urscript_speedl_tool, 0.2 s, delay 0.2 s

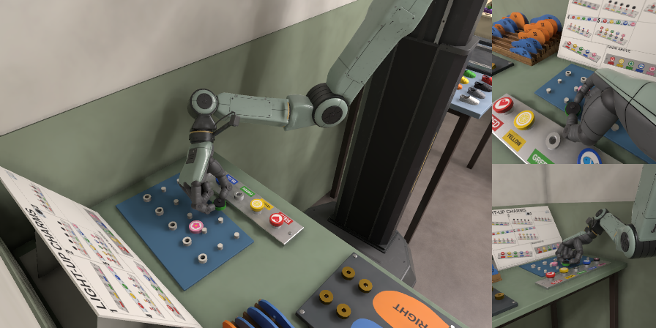R -60 691 645, 44 85 -29, -56 2 -83, 15, tips 22 32 129, 23 80 130, 8 53 82, -13 49 73. Camera 1535, 1 65 76, 100 -1 0

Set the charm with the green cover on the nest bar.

speedl(in_tool([0.015, -0.001, -0.025, 0.04, -0.02, 0.01]), a=5)
rq_move(224)
set_thumb([0.000, 0.000, 0.000])
set_index([0.000, 0.000, 0.000])
set_middle([0.000, 0.000, 0.000])
set_ring([0.000, 0.000, 0.000])
